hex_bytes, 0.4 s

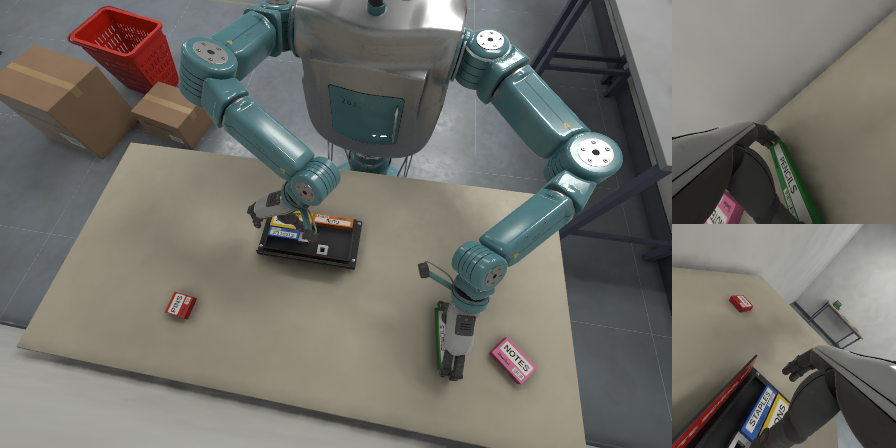R -157 661 304, 0 100 1, -99 0 17, 91, tips 15 -7 124, 21 100 126, 4 99 126. L 206 727 57, 0 100 -1, 8 1 100, 96, tips 15 25 116, 21 -116 118, 4 -116 119. Base. Camera 745, -3 91 42, 100 4 0

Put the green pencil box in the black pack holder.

8008008008008008000CB8008008008008008008008008008008006E38008008000008027F080980182781780081F818800800800
